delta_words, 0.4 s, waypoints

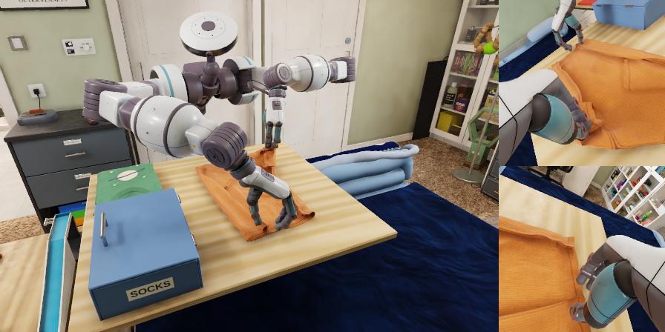R 40 511 664, -6 100 0, 100 6 -7, 34, tips 21 31 153, 30 86 154, 6 85 154. L 65 458 1063, -12 99 4, -11 -5 99, 0, tips 19 -52 154, 29 -61 154, 6 -64 155. Base. Camera 1407, -1 46 89, 100 2 0

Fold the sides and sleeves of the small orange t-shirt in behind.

R right 1 up 37 away 4 tipaway 0 open 1t500500500i500501500m500500500 L right 0 ccw 1 open 1t506469487i499519492m501510494 B500500500
